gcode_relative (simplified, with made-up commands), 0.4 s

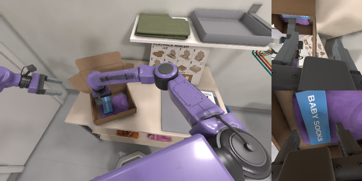R 522 42 866, 0 0 -100, 0 -100 0, 74. L 615 257 990, 4 -71 -70, 99 -5 10, 70. Base. Head -20 54. Camera 119 -25 1469, 55 -20 -81, -34 -94 0

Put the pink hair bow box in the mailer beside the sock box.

T1 G91 G1 X-10.5 Y-91.5 Z11.7 A-1.6 B5.1 C8.5 S74.2
